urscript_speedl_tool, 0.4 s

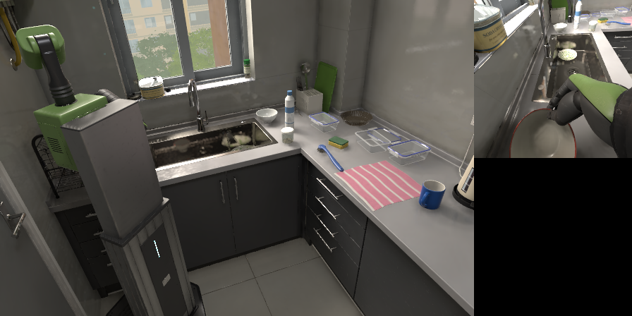R -739 683 1656, -31 80 51, 95 27 15, 0, tips 14 39 124, 21 50 125, 3 51 125, -13 46 121. Base. Camera 1710, -4 51 86, 100 8 0

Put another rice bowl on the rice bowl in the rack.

speedl(in_tool([0.209, -0.044, -0.088, 0.10, -0.16, -0.11]), a=5)
rq_move(254)
set_thumb([0.000, 0.000, 0.000])
set_index([0.000, 0.000, 0.000])
set_middle([0.000, 0.000, 0.000])
set_ring([0.000, 0.000, 0.000])
set_base([0.000, 0.000, 0.000])
